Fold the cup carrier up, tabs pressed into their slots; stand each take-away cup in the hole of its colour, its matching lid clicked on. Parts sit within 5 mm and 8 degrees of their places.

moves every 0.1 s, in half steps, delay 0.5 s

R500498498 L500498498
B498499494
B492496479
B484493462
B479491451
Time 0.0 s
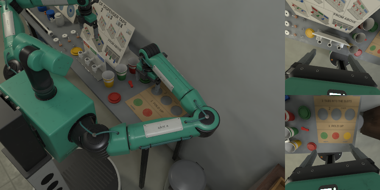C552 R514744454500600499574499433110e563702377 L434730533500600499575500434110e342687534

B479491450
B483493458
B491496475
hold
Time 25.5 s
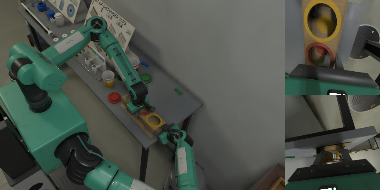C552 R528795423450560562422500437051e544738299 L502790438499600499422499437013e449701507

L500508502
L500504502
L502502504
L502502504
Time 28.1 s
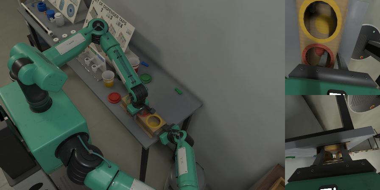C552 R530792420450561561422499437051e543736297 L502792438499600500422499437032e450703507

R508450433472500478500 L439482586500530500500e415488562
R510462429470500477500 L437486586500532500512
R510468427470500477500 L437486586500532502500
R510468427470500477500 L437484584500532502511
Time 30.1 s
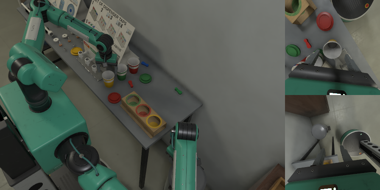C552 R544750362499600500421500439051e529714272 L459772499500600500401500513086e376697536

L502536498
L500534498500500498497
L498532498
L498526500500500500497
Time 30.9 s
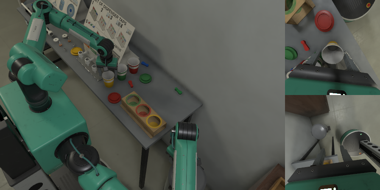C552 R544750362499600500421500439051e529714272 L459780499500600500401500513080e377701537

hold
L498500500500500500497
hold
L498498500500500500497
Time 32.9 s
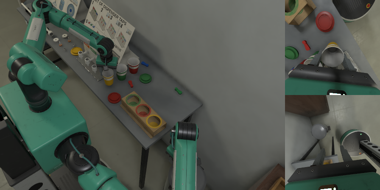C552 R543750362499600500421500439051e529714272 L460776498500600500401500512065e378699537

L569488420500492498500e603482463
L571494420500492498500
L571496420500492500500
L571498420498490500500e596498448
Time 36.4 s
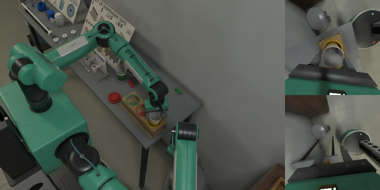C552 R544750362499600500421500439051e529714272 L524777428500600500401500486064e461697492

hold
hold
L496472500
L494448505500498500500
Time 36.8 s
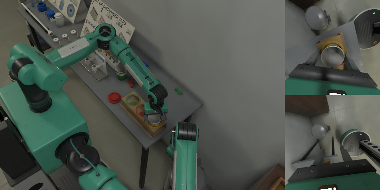C552 R544750362499600500421500439051e529714272 L524782428500600500401500486082e461700492

L480442528500488500500e478462520
L465450555500476500503e459460542
L454470576500468500500e447472557
L451490585500464500500e443486561
L451498587500462500500e441492559
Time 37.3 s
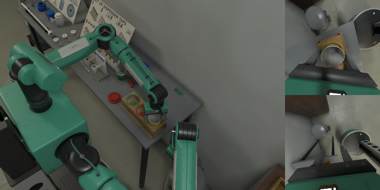C552 R544750362499600500421500439051e529714272 L524780428500600500401500486082e461699492

L451500585500462500500e441496555
L451500583500462500500e438496552
L451500585500464500500e434494550
L449500585500464500500e432496546
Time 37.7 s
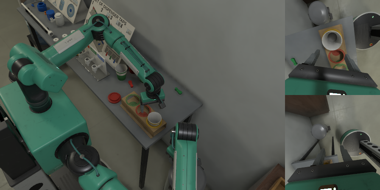C552 R543750361499600500421500439051e529714272 L518770438500600500404500471085e452691500

L449500585500462500500e431498542
L451500585500462500500e429500540
L451500585500464500500e429500536
L449502585500464500500e429502532
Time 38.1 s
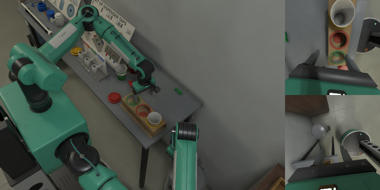C552 R544750362499600500421500439051e529714272 L508770457500600500417500445085e438689513

L451500585500464500500
L451500585500462502500
L451500585500462502500
L451500585502464500500e431504518
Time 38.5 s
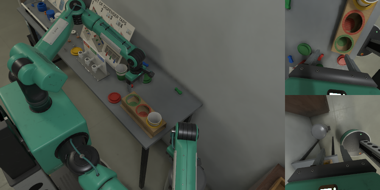C552 R544750362499600500421500439051e529714272 L498771476500600500435500424085e422688524

L453500578502466500500e437502513
L461500562500472500500e451506510
L474500544500480500500e468508507
L486498523500490500500e488500501
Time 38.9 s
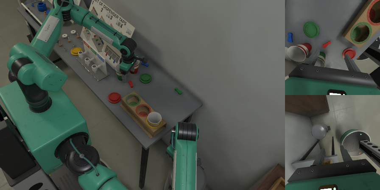C552 R543750362499600500421500439051e529714272 L488771494500600500459500409085e406689530

hold
hold
hold
hold
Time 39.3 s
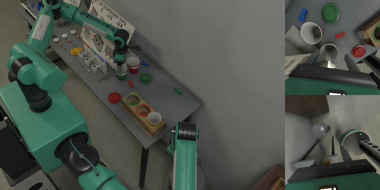C552 R543750362499600500421500439051e529714272 L478772511500600500483500401085e392690534

hold
hold
L498500498
hold
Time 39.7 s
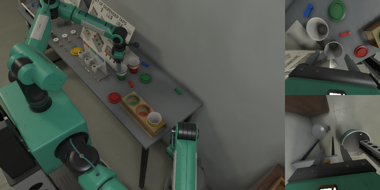C552 R543750362499600500421500439051e529714272 L477772514500600500488500401085e390690534

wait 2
L500514496
L499530494500500500497
L500536496
L500536498500500500497
L498534498
L498526500
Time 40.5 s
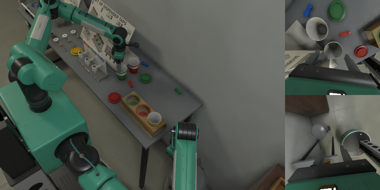C552 R543750362499600500421500439051e529714272 L477772513500600500487500401085e390690534

L498514500
hold
hold
L498498500500500498497
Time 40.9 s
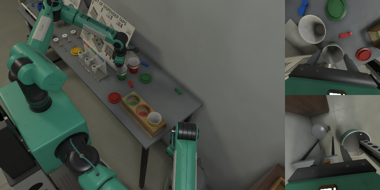C552 R543750362499600500421500439051e529714272 L477780513499600500487500401079e392693535

hold
L496498500500500500497
hold
L498498498500500500497
hold
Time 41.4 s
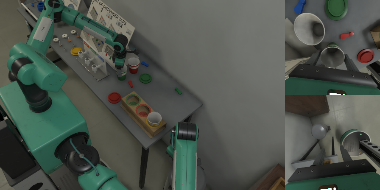C552 R543750362499600500421500439051e529714272 L477783513499600500487500401079e393695535

L498498500500500500497
L498500500
L498500500500500500497
hold
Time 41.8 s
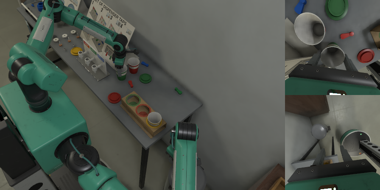C552 R543750362499600500421500439051e529714272 L477783513500600500487500401073e392695535

hold
L498500498500500500497
hold
hold
hold
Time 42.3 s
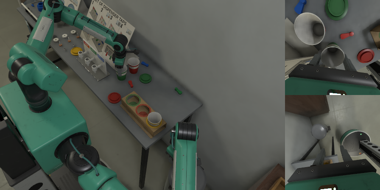C552 R543750362499600500421500439051e529714272 L477783513500600500488500401067e392695535

L498476500500500500497
L499452494e496478496
L509440469500504498500e511468491
L519442442502510500500e531466487
L527452423500512500500e547472484
L533462413500512500500e557474481
L532470407500514500500e564478478
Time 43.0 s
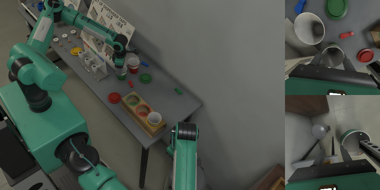C552 R543750362499600500421500439051e529714272 L477782513499600500488500401065e392695535

L532474405500514500500e570480474
L532482405500514500500e574484470
L532488405500514500500e573488468
L532494407498512500500e573492466
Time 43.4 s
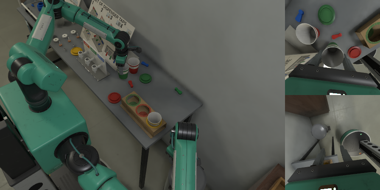C552 R543750362499600500421500439051e529714272 L481770502500600500482500402064e397688532

L531500413498512500500e569496466
L523506436500510498500
L511512461500506498500
L502508482
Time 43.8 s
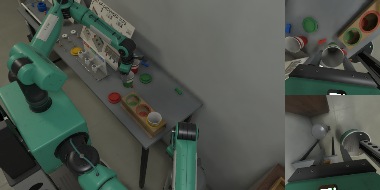C552 R543750362499600500421500439051e529714272 L488764481500600501472501404064e412683527

hold
hold
hold
hold
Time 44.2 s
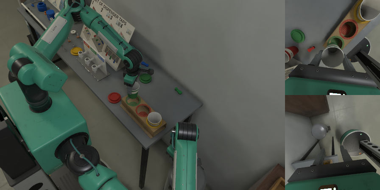C552 R544750361499600500421500439051e529714272 L495764463500600501463501407064e426681519

L496516500
L494534499
L494544499
L496548500e514522499
L496544500
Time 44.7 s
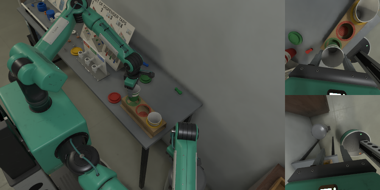C552 R543750362499600500421500439051e529714272 L496766461500600500463500407064e428682518

L496538500
L498528500
L498518500500500500518
L498508500
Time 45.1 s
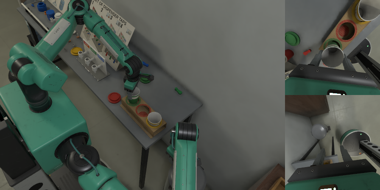C552 R544750362499600500421500439051e529714272 L495772460500600500462500407064e429686519

hold
hold
hold
hold
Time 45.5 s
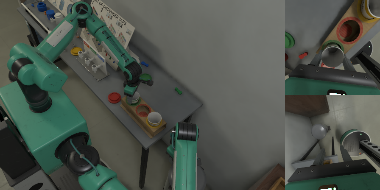C552 R544750362499600500421500439051e529714272 L495780461500600500463500407064e431690519

L496476500
L496454504
L496444528500500502500e476472506
L495448559503500506503
L493468585503500510500
L493488599503500512504
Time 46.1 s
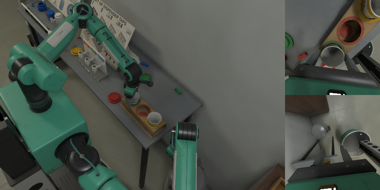C552 R544750362499600500421500439051e529714272 L495782461500600500462500407082e432690519

L493498603505500510500e471508517
L495500601505500510500e477504512
L495500601505500510500e481508512
L493502603505500512500e489510509
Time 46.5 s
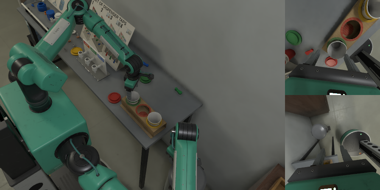C552 R543750361499600501421500439051e529713272 L495771467498600501462500407082e427685520

L493502603505500512500
L495502601505500510500
L495502599507500509500
L494502593507500509500
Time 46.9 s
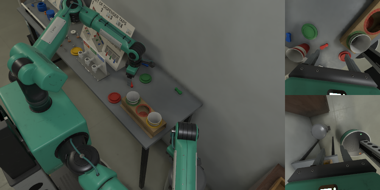C552 R543750362499600500421500439051e529714272 L494770489490599504462500407086e419686524

L494500573505500508500e508504497
L494500551502500504500
L496498526
hold
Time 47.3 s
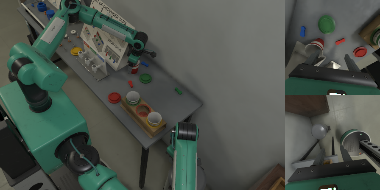C552 R544750362499600500421500439051e529714272 L494771511482598507462499407086e417689527

hold
hold
L500512498
L502528500500500500497
